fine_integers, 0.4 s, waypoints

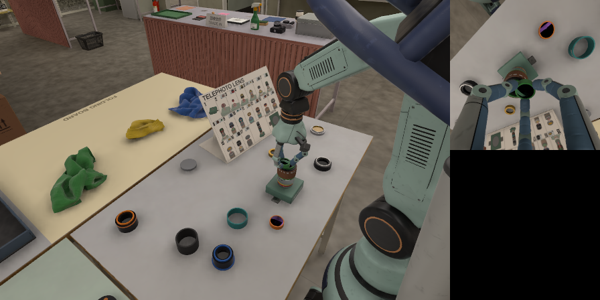R 289 -109 152, 1 1 -100, 92 38 1, 30, tips 0 -22 146, 20 11 146, -21 12 146. Base. Camera 38 500 701, 49 -62 -62, -80 -60 -4
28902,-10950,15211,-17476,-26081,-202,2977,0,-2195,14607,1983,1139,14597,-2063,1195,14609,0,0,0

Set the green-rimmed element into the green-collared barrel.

28840,-13644,14542,-15281,-27462,-36,1483,0,-1174,14188,609,348,13918,-623,355,13917,-2,-1,0
